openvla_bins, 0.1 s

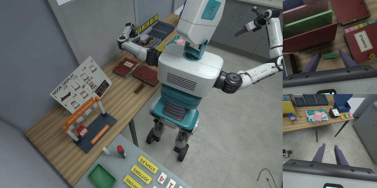R 738 -458 1148, -9 4 99, 89 -44 10, 40. L -34 -414 1523, 28 76 59, -72 58 -39, 77. Base. Camera 1012, -5 -61 -79

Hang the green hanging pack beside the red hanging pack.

128 128 128 128 128 128 79 128 128 128 128 128 128 102 128 128 128
